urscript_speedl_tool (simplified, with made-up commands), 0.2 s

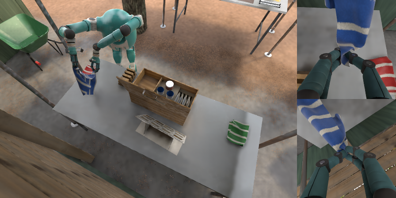R -621 926 836, -7 81 -59, 65 -41 -64, 0, tips 0 -7 145, 12 5 147, -12 4 147. L -564 1161 972, -26 77 -58, -90 2 43, 0, tips 0 4 145, 12 -2 147, -12 -3 146. Base. Camera 1382, -3 87 49, 100 3 0

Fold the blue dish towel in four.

right: speedl(in_tool([-0.002, -0.003, 0.002, 0.00, 0.00, 0.00]), a=5)
right: rq_move(255)
right: set_thumb([0.000, 0.000, 0.000])
right: set_index([0.000, 0.000, 0.000])
right: set_middle([0.000, 0.000, 0.000])
left: speedl(in_tool([0.000, 0.000, 0.000, 0.00, 0.00, 0.00]), a=5)
left: rq_move(255)
left: set_thumb([0.000, 0.000, 0.000])
left: set_index([0.000, 0.000, 0.000])
left: set_middle([0.000, 0.000, 0.000])
set_base([-0.010, -0.001, 0.01])
